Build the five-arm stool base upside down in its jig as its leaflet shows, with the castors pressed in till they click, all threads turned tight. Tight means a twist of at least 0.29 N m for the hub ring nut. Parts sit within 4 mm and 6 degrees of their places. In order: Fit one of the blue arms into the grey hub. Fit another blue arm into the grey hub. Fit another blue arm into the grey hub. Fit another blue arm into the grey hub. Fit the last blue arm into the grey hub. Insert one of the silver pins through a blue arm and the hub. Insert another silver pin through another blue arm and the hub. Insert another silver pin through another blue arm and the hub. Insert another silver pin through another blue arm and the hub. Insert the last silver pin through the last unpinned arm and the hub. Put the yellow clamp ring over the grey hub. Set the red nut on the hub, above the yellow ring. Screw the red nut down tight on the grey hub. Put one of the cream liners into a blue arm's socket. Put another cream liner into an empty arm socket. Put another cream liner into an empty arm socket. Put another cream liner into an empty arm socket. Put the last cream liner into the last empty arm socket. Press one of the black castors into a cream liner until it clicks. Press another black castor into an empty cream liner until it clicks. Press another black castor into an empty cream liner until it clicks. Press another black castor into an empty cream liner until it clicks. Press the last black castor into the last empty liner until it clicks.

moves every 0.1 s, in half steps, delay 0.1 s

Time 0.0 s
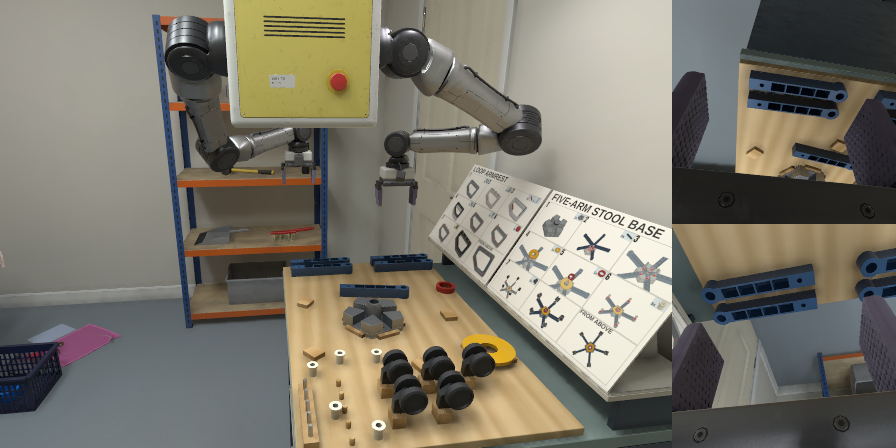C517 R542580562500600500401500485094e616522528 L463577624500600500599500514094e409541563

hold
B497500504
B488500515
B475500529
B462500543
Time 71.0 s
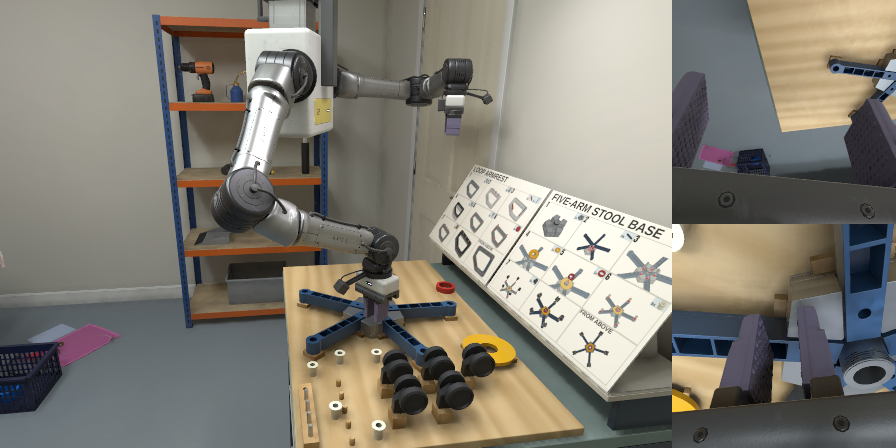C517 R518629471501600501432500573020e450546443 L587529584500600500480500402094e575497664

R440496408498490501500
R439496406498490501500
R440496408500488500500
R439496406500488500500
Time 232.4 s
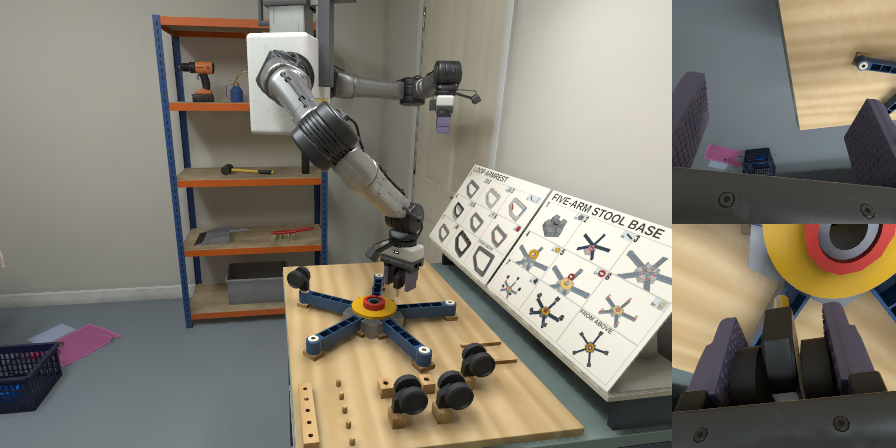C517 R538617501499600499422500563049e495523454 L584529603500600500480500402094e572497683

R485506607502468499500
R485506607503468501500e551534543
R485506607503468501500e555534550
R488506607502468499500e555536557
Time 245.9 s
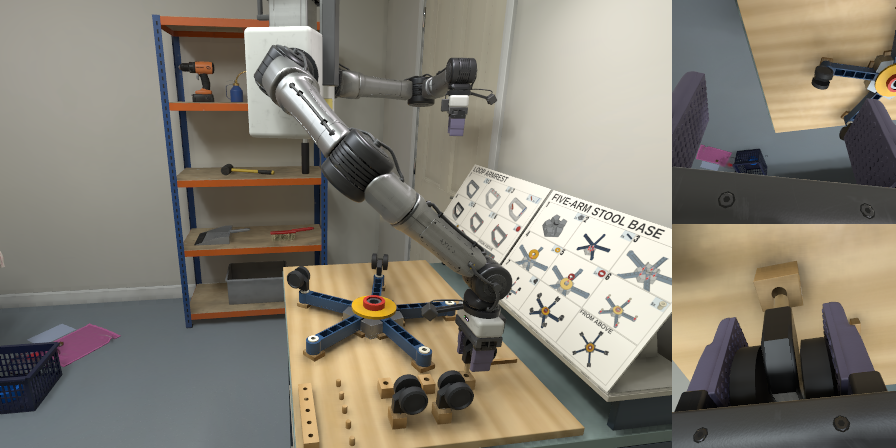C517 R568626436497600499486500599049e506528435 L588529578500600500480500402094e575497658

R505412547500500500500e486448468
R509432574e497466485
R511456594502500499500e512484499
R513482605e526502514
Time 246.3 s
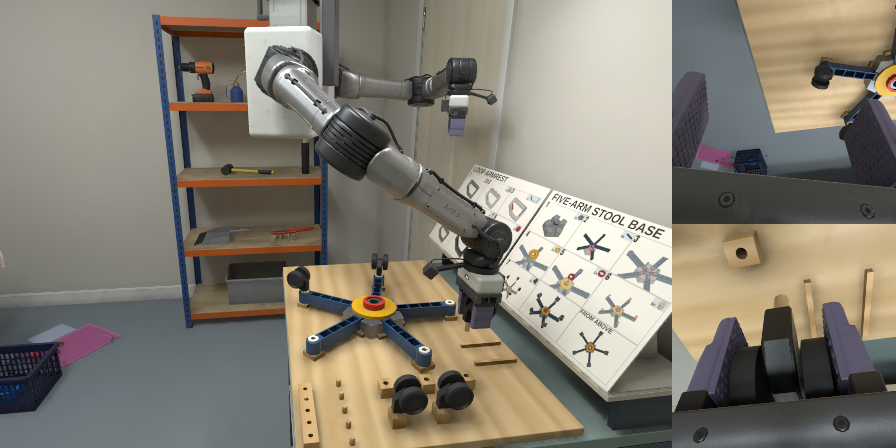C517 R569610450497600499486500599049e505520431 L588529578500600500480500402094e575497658

R514502606e534516525
R515514608501498497500e540524534
R514522606e541528540
R513526605e543532546
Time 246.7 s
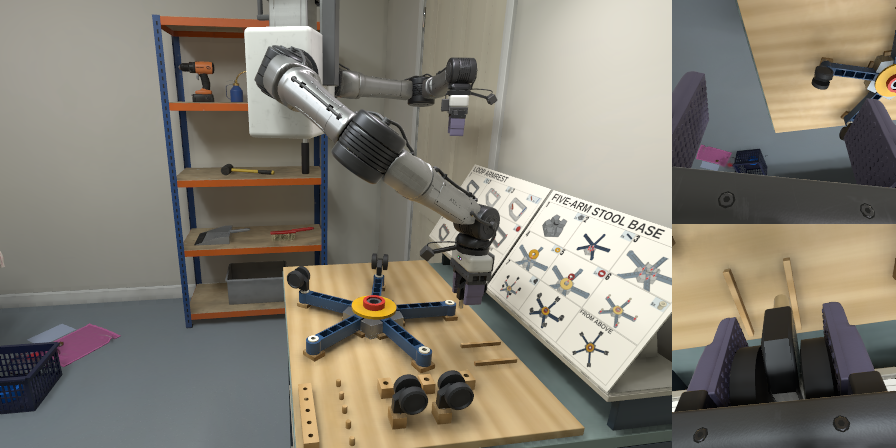C517 R572613474498600499485500599049e513525438 L588529578500600500480500402094e575497658

R513528605502500499500e544534550
R513528605501500497500e543534553
R512528600e541534557
R510528583e533530552
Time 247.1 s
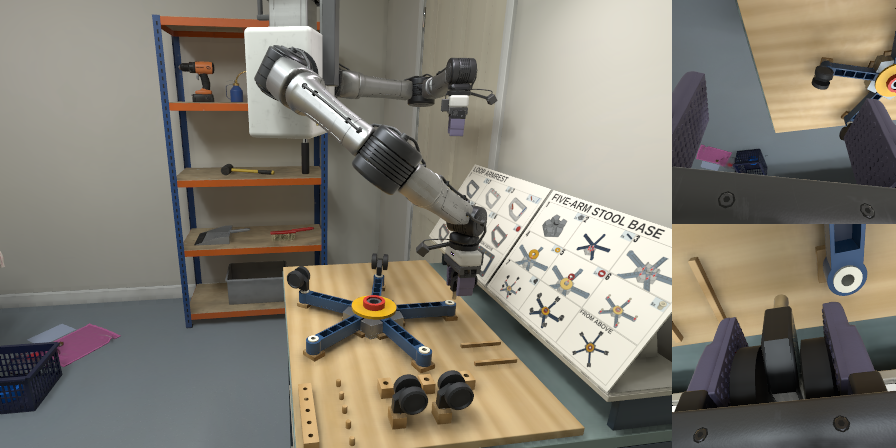C517 R575619496500600500485500599049e522532449 L588529578500600500480500402094e575497658

R508526562502500499500
R504522531
R501520509
hold
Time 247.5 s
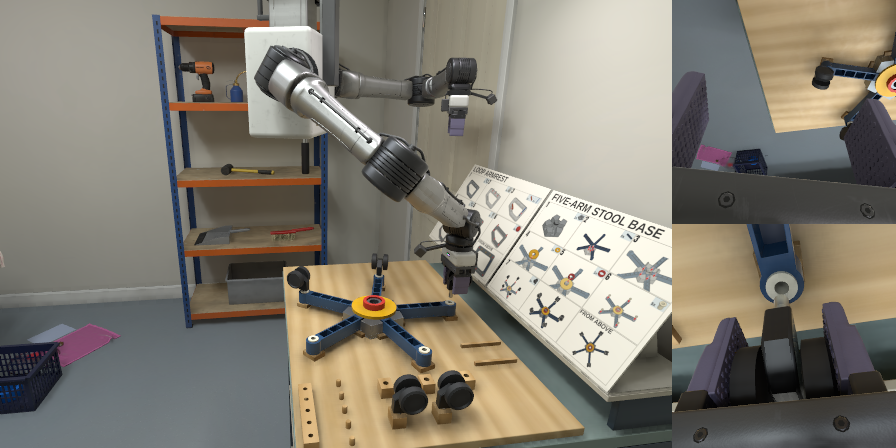C517 R576624505500600500485500599049e525536456 L588529578500600500480500402094e575497658

R500504500
hold
hold
R500504500
R501512502
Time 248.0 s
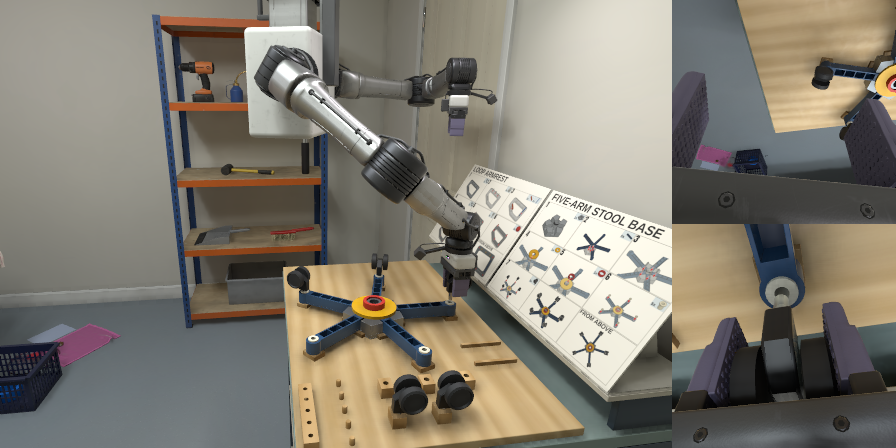C517 R576625505500600500485500599049e525537456 L588529578500600500480500402094e575497658

R499516503
R498516501499498498500
R499514498
R500512500
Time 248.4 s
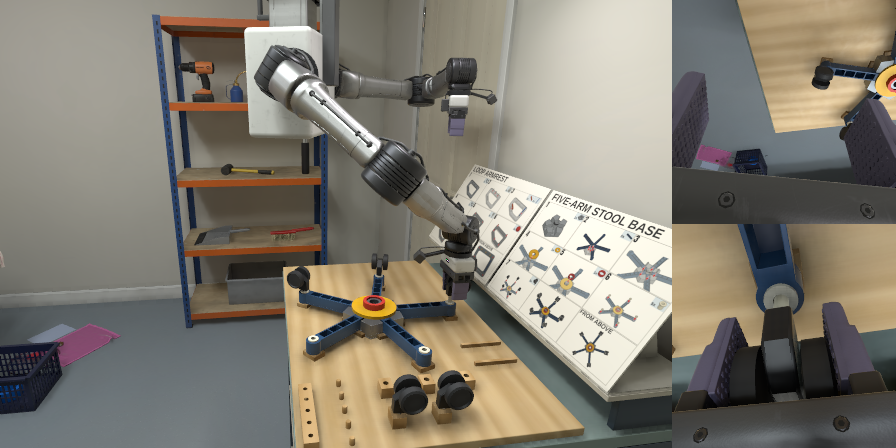C517 R576628505501600500484500599049e525539458 L588529578500600500480500402094e575497658

R500506500
R502502499
hold
hold
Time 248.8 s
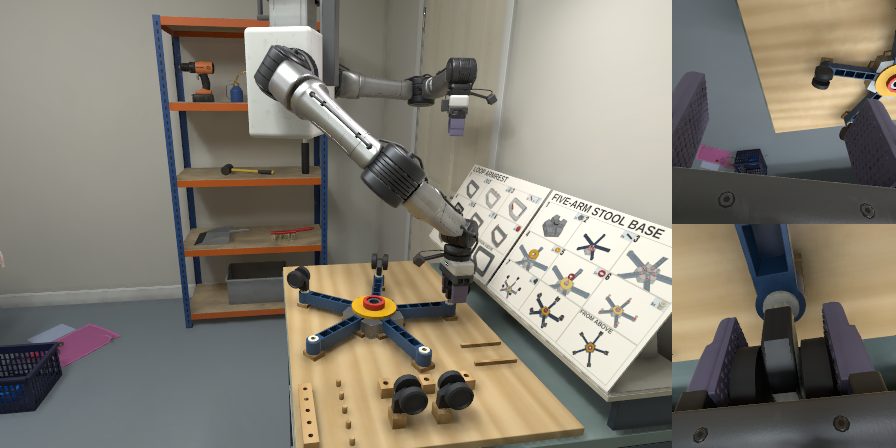C517 R576630505501600500484500599049e525539458 L588529578500600500480500402094e575497658

R500506500
R500514500
R500520500
R500522500
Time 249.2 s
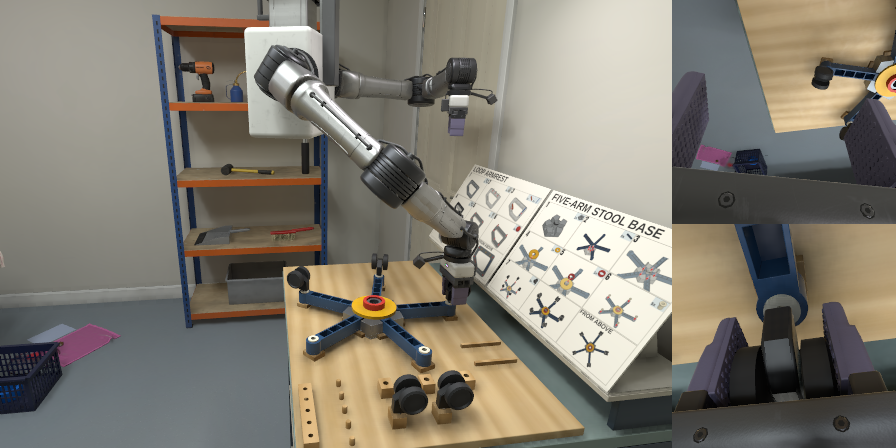C517 R576632505501600500484500599049e525541459 L588529578500600500480500402094e575497658

R500524500
R498530501
hold
R500526500
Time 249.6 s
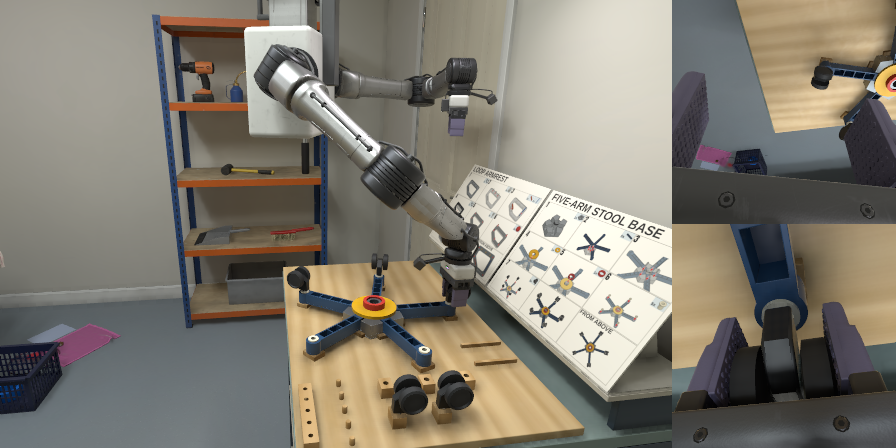C517 R576632505500600500484500599050e525541460 L588529578500600500480500402094e575497658

R497510499
R498494501
R498490501
hold
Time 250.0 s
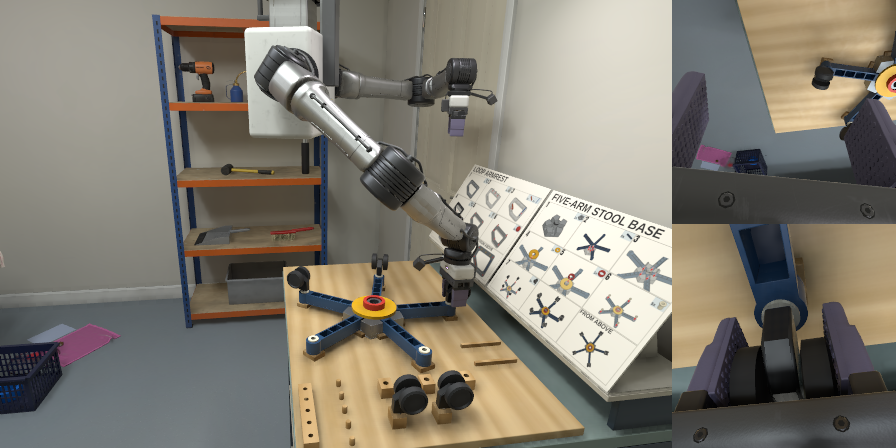C517 R576632505501600500484500599049e525541459 L588529578500600500480500402094e575497658

hold
hold
R499494498501502502513
hold
hold
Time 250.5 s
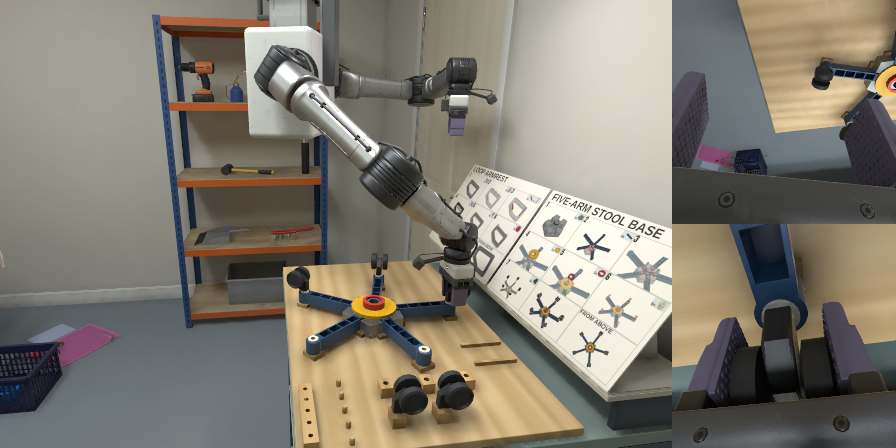C517 R576632505501600500484500599049e525541459 L588529578500600500480500402094e575497658

hold
hold
hold
R500500500500500500500
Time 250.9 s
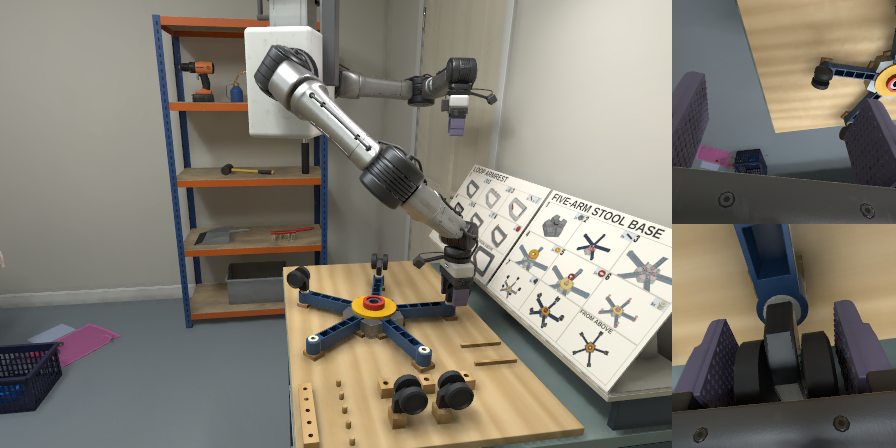C517 R576631505501600500485500599062e525540459 L588529578500600500480500402094e575497658

R500486500e507488496
R500468500
R502440499
R498416494
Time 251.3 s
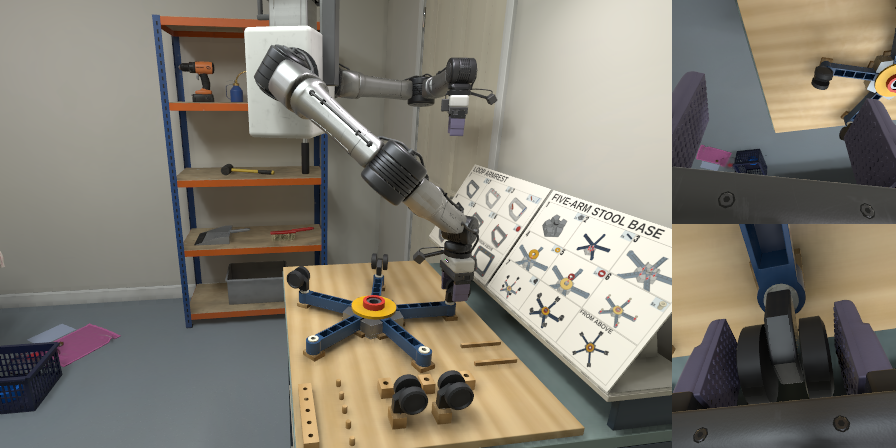C517 R576624505501600500485500599062e525536455 L588529578500600500480500402094e575497658

R489410473
R475420449
R462444427499500503500e457452433
R457468411e446458435
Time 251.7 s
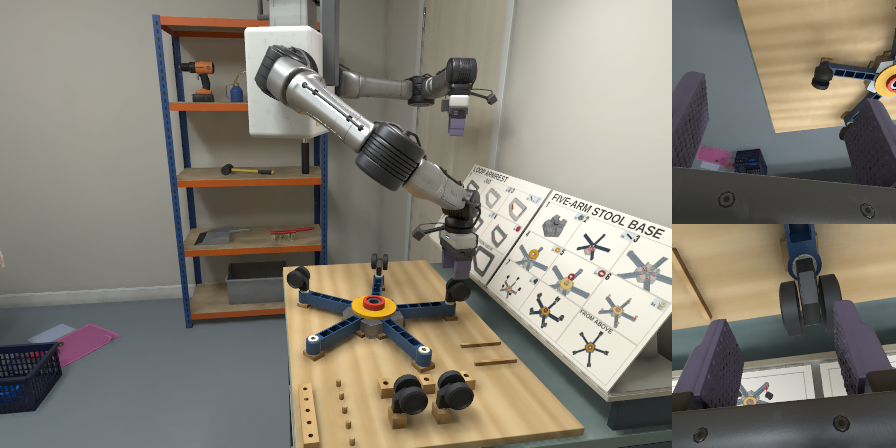C517 R571607495501600500485500599062e519526442 L588529578500600500480500402094e575497658

R452486404e437468439
R451496403499500503500e431474445
R451504403e434476453
R454508403
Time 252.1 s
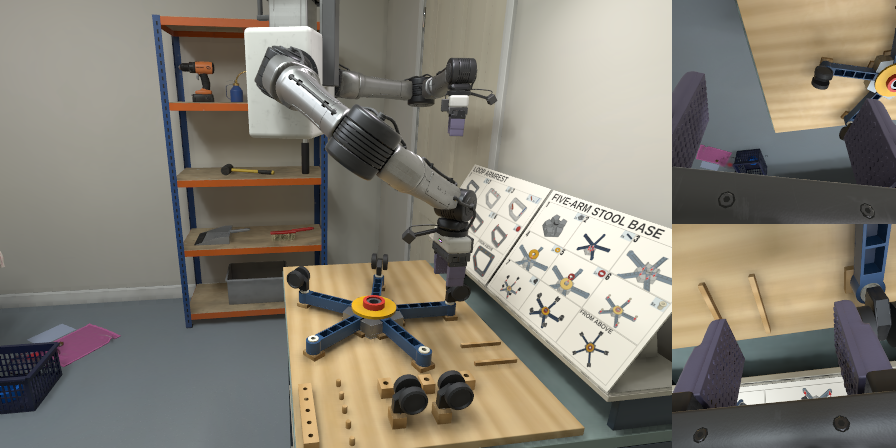C517 R561605474499600500484500599062e505519430 L588529578500600500480500402094e575497658

R454512403
R451514403499502503500
R454516403
R454518403
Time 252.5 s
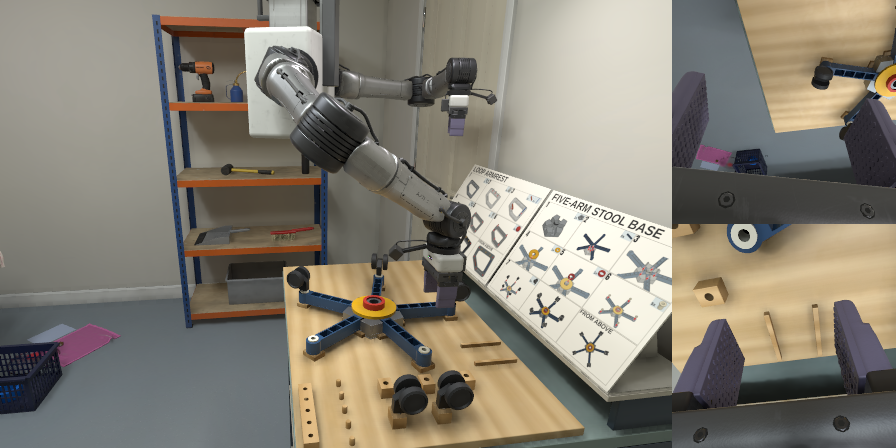C517 R551608453498600500485500599062e491516424 L588529578500600500480500402094e575497658

R452518404
R452518404499500503500e459482486
R455518405e466484489
R455520405e467488491
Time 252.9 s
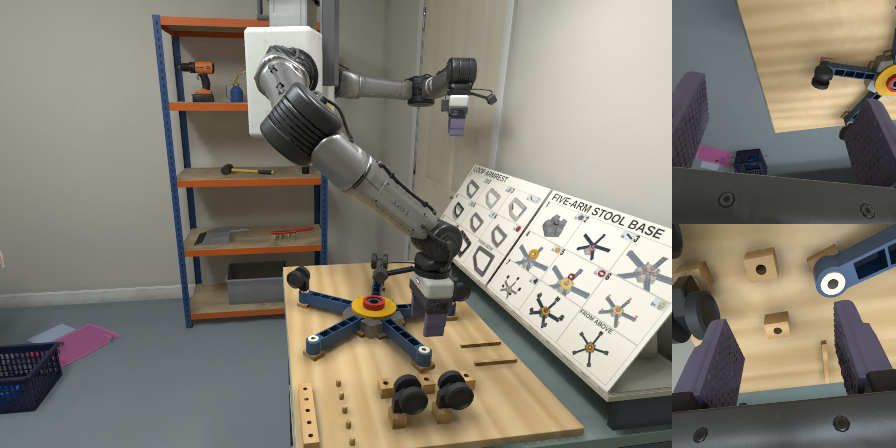C517 R541612432497600500485500599062e481512420 L588529578500600500480500402094e575497658

R452522404
R454520408498500501500
R464520423
R472520441
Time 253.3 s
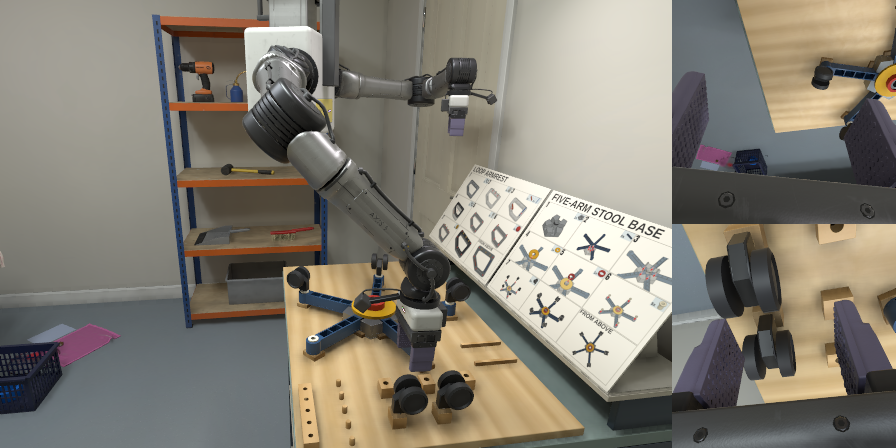C517 R531617413497600499485500599062e476512419 L588529578500600500480500402094e575497658

R484520470
R494520492
R501514502
hold
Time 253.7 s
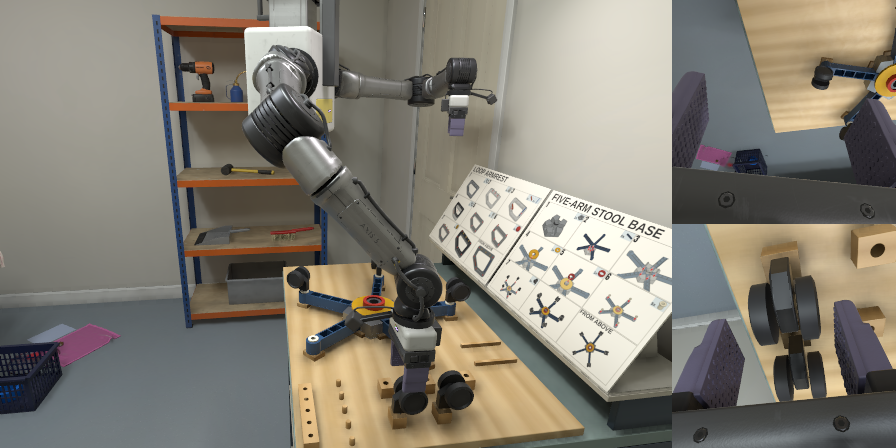C517 R529621409497600499485500599062e477514420 L588529578500600500480500402094e575497658

hold
hold
R498510501
R497524499501502502500
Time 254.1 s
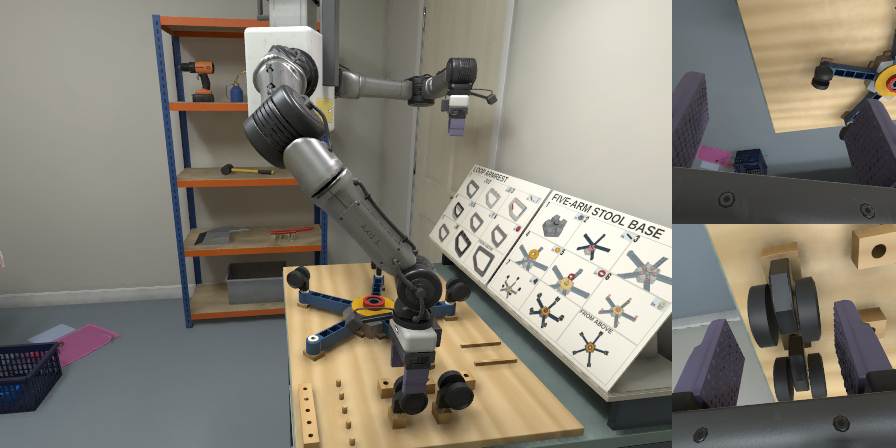C517 R529621409497600499485500599062e477515420 L588529578500600500480500402094e575497658

R498538501
R500546500
R499550498
R499548498
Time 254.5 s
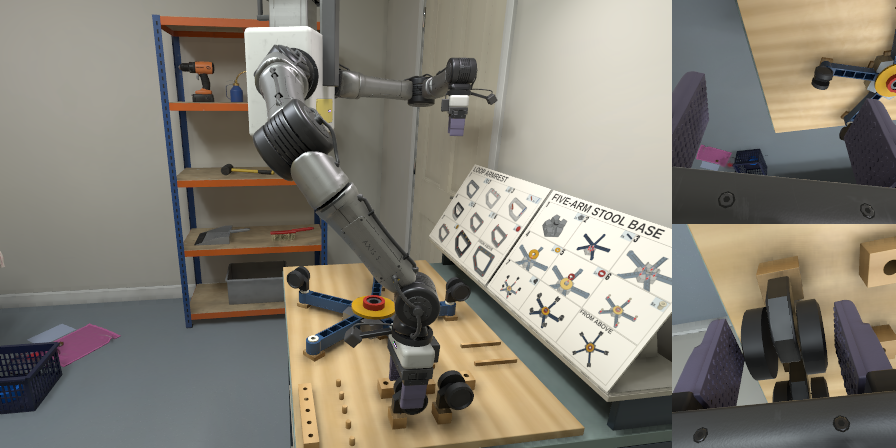C517 R528631408496600500486500599062e481521423 L588529578500600500480500402094e575497658

R498540501
R498528501
R499514498
hold
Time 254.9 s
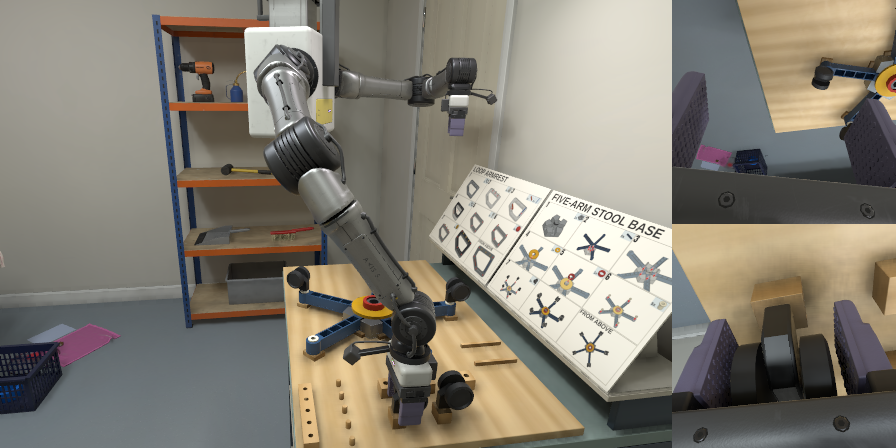C517 R528637408496600500486500599062e483526426 L588529578500600500480500402094e575497658

R500500500
hold
R500500500500500500460
R500500500500500500460
R500500500498500501460
R500500500500500500460
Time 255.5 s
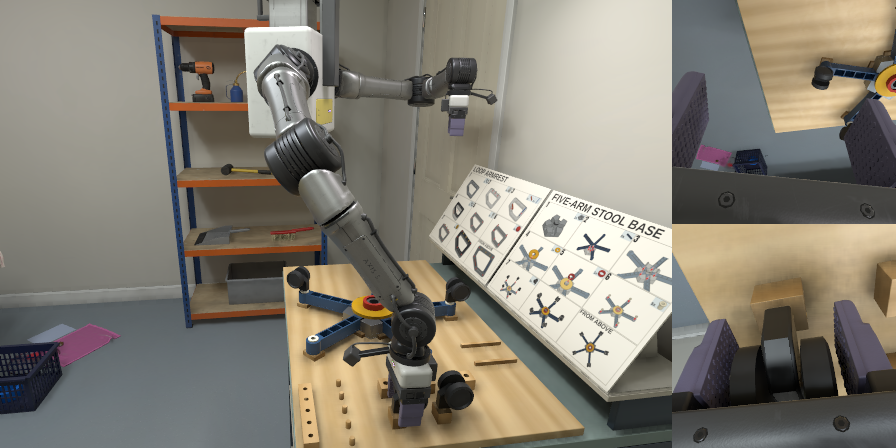C517 R528638408496600500486500599055e483526426 L588529578500600500480500402094e575497658

R500500500500500500460
R500500500500500500490
R500500500500500500490
R500500500500500500490
